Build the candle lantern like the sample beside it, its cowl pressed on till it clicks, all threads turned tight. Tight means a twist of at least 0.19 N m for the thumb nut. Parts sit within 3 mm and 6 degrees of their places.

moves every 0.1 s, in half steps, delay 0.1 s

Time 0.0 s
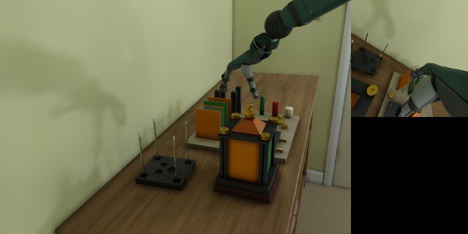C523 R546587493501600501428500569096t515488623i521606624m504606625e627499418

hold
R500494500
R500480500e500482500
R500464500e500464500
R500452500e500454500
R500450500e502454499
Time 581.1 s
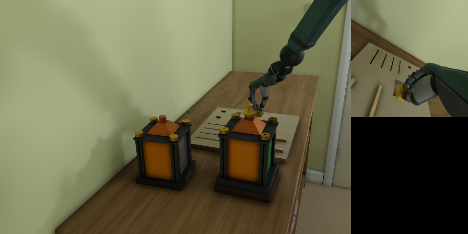C523 R567615528500600500436500577006t515536624i524557626m507556625e623494463

R412464441500480500500
R414464443500482500500
R414464443498482501500
R412464441500482500500
R412464441500482500500
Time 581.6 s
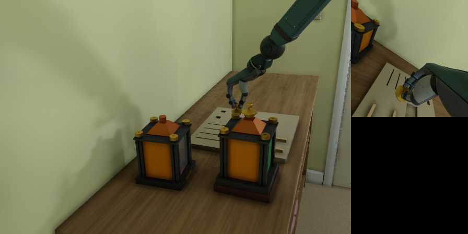C523 R544605513500600500424500565006t515536624i524557626m507556625e617493455

R412464441500482500500
R414464440500482500500
R414464440500484500500
R414464443498484501500
R414464443498484501500i499492497m500496498
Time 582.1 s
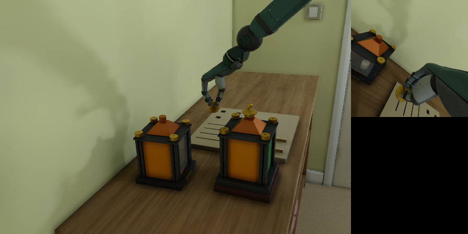C523 R522596498501600500414501551004t515536624i524557625m506554625e611494448

R415466441501484502500
R415464441501486502500
R414464440498486501500
R414464443500486500500
R418468445500486500500
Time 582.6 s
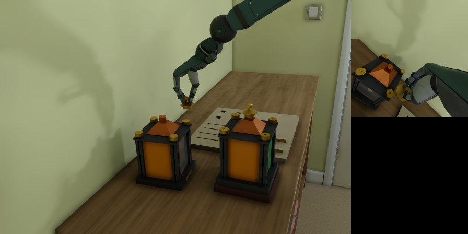C523 R500586484501600500408501539002t515537624i525556625m507553624e602500443

R424472447501488502500
R445496461500492503500t502512496i497491497m499498500
R467518477
R487518490
hold
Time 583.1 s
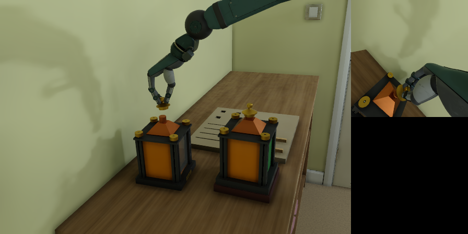C523 R486585474500600500405500532002t515537624i524557626m506553624e595508441

R502500499
hold
hold
hold
hold
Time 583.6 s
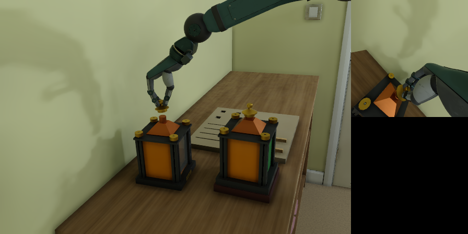C523 R486585474500600500405500532002t515537624i524557626m506553625e595508441

R500502500502498499500
R500506500500498497500
R500510500500498497500
R500510500500498497500
R500510500
R500510500
